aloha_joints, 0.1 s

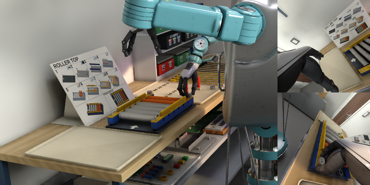R joints 68 83 -96 111 106 -31 -52, 360 -336 67, 0 -1 -100, 49 87 -1, 29, tips 15 25 125, 22 69 125, 4 69 125. L joints 111 33 -85 128 71 -95 93, 412 89 336, 0 0 -100, -100 0 0, 96, tips 15 12 123, 21 -106 124, 4 -106 125. Torso joints 359. Base. Camera -121 1599 623, 34 -90 -26, -94 -33 -8
[1.930, 0.584, -1.491, 2.241, 1.245, -1.663, 1.630, 1.00, 0.015, 0.012, 0.123, 0.021, -0.106, 0.124, 0.004, -0.106, 0.125, 1.183, 1.457, -1.678, 1.942, 1.853, -0.550, -0.909, 0.30, 0.015, 0.025, 0.125, 0.022, 0.069, 0.125, 0.004, 0.069, 0.125, 0.359, 0.000, 0.000, 0.000]

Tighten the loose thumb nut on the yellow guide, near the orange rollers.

[1.930, 0.584, -1.490, 2.240, 1.247, -1.663, 1.629, 1.00, 0.015, 0.012, 0.123, 0.021, -0.106, 0.124, 0.004, -0.106, 0.125, 1.312, 1.353, -1.761, 1.786, 2.101, -0.824, -1.417, 0.30, 0.015, 0.025, 0.125, 0.022, 0.069, 0.125, 0.004, 0.069, 0.125, 0.358, 0.000, 0.000, 0.000]
